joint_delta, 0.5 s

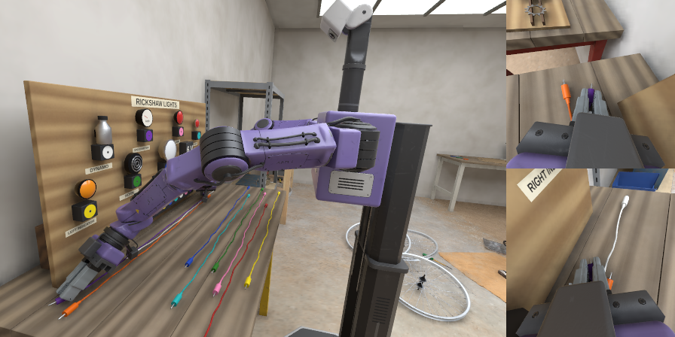R joints 91 20 45 68 34 86 -77, 647 -314 18, 38 -67 -64, -87 -49 0, 12. L joints 89 28 44 59 38 74 -82, 665 437 18, 34 69 -64, 90 -44 0, 12. Torso joints 780. Base. Camera 192 827 435, 17 -96 -22, -98 -19 6

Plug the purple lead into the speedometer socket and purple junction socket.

R591564475664459491505488 L713627436797436551480489 B500500500
